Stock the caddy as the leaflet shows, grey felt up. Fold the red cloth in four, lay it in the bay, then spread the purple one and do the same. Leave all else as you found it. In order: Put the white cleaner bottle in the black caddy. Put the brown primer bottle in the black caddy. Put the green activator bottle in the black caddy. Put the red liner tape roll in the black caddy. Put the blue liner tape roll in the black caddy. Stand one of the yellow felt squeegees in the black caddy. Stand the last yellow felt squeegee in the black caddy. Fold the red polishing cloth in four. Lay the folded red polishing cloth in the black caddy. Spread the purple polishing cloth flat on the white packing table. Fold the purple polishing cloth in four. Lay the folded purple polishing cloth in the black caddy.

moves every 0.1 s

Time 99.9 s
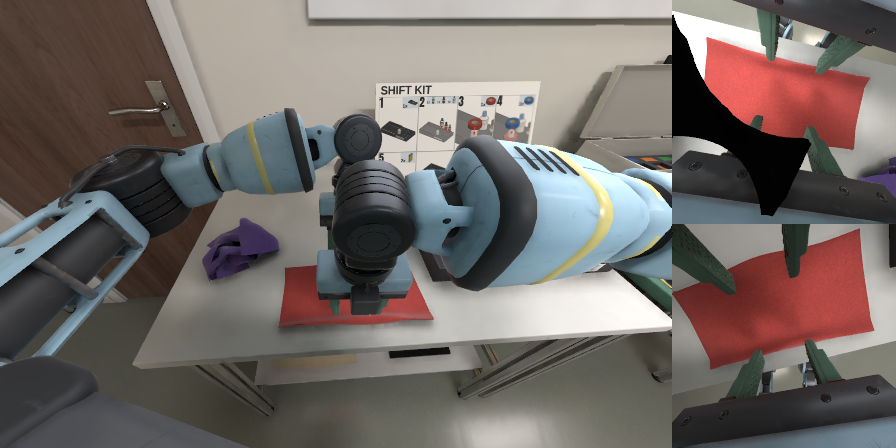C543 R507590292500600506600500502055e583534276 L507589314500594465400500498056e433546311 E514543

hold
R500500500
R500501500500500500500 L500501501
R499508502500498500500 L497508503501498500500
R499515504500496500500 L495515505500496500500
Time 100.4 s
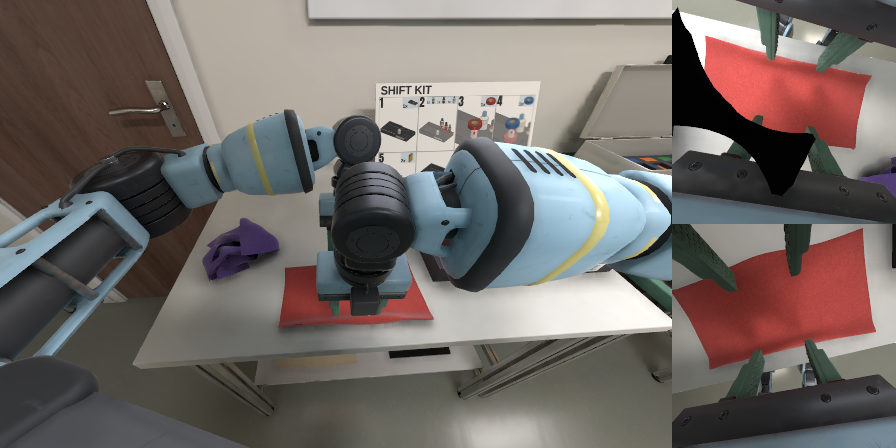C543 R507592292500600506600500503055e583535276 L506590315501594466400500497056e432547311 E514543

R499517505500496500500 L495517505500495500500
R499516504500497500500 L496516505500496500500
R499513503501498500500 L498513503
R500510501 L499511501
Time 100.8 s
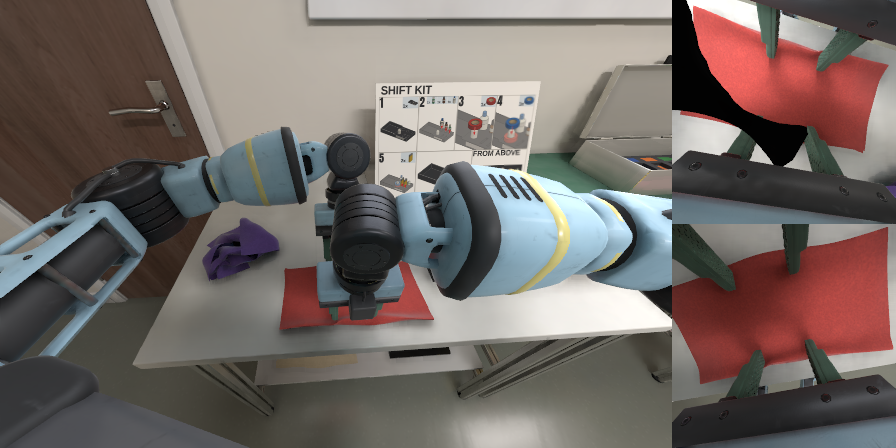C543 R507598294500600507600500508055e582539276 L505597317503594466400500492056e430551311 E514543

R500506500 L500506500
hold
hold
R500504500499500500490 L500503500500500500490
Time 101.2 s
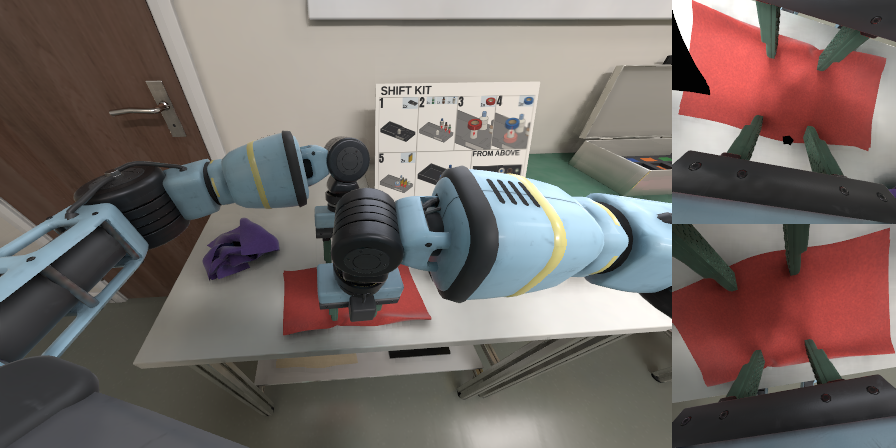C543 R507599294499600507600500508055e583540276 L505598317503594466400500492056e430552311 E514543

R500504499499500499490 L500503500500500500490
R501504500500500499490 L500502500500500500490
R501504500500500500490 L500502500500500500490
R501504500500500500490 L500503500500500500490
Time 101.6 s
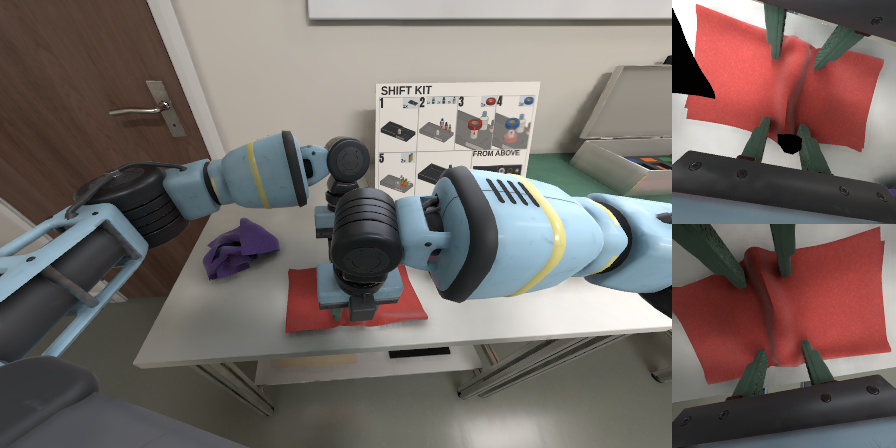C543 R506599294499600507600501508045e583540276 L505598317503594466400500492037e430552311 E514543

L500503500500500500490
L500502500500500500490
R501504500500500499490 L501502500500500500490
R501504500500500499490 L501503500500500500490
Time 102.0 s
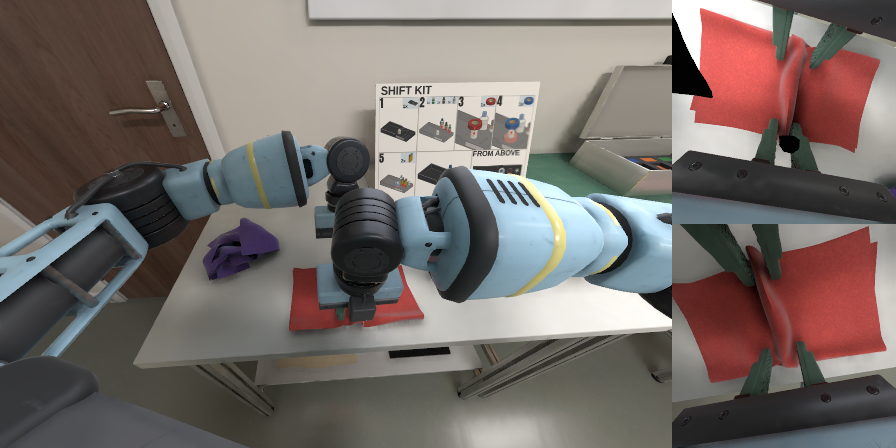C543 R506599294499600507600500509033e583540277 L505598317503594466400500492017e430552311 E514543

R501504500499500499490 L500503500500500500492
R501504500499500500490 L500503500500500500494
R501504500500501500490
R501504500500500500491
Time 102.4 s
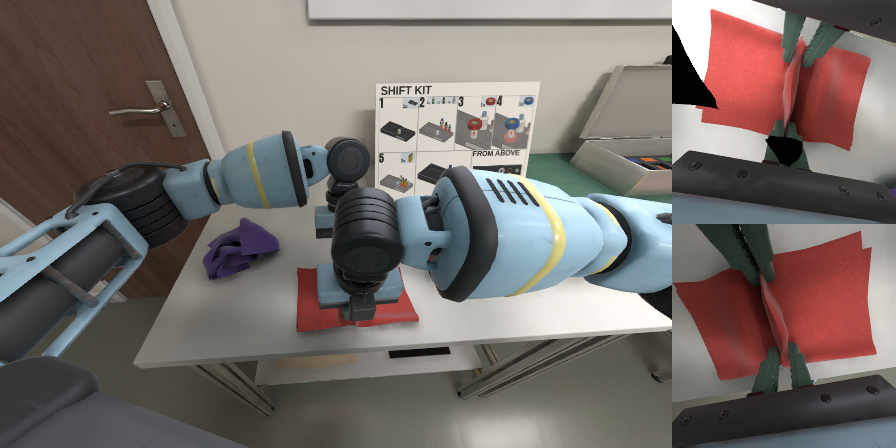C543 R506599294499600507600500508015e583540277 L505598317503594466400500492004e430552311 E514543

R501504500500500499492
hold
R501504500500500500495
hold
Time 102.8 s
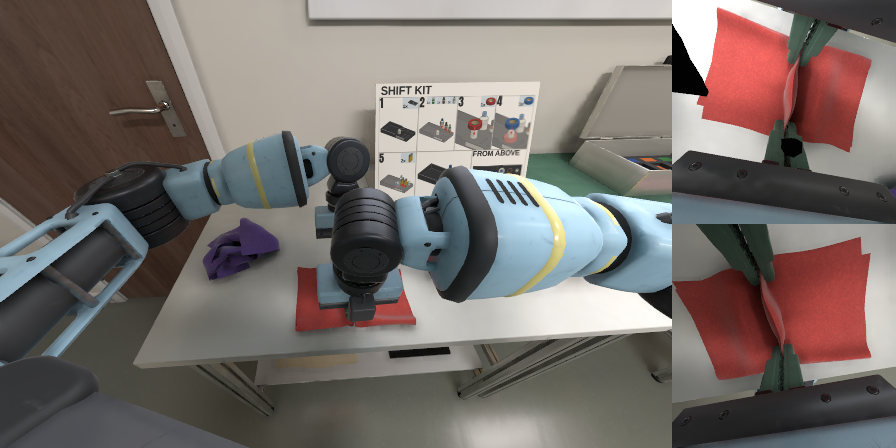C543 R507599294499600507600500508003e583540277 L505598317503594466400500492004e430552311 E514543

hold
hold
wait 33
R501490500 L500488500e498491500
R500474500 L500473500e500483501
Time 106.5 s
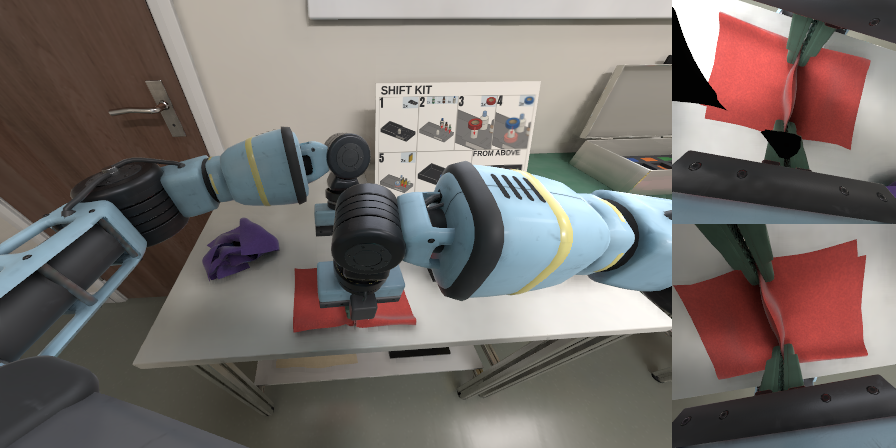C543 R507598294499600507600500509003e583539276 L505596317503594466400500492004e430550311 E514543

R500459500e498475498 L500459500e502478501
R500452499e498471496 L500453499e503476500
R502449500 L502449500e506469499
R506451500499499500500 L504452499500498500500e505463497
